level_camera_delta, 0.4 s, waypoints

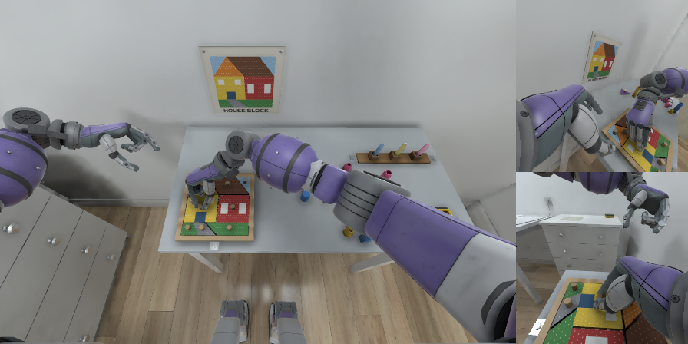R -162 560 230, -13 85 -50, -97 -1 23, 2, tips 15 35 125, 16 58 126, 6 44 69, -10 41 61. L -297 456 323, 66 64 -39, -50 0 -87, 38, tips 15 -10 124, 15 -83 125, 6 -44 74, -10 -40 66. Base. Head 0 59. Camera 592, 0 86 52, 100 0 0

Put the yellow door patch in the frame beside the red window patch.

R500502500499500501499t500503499i500497499m500500500r500500500 L500500500500500500501t500500500i500500500m499500500r500500500 B500500500
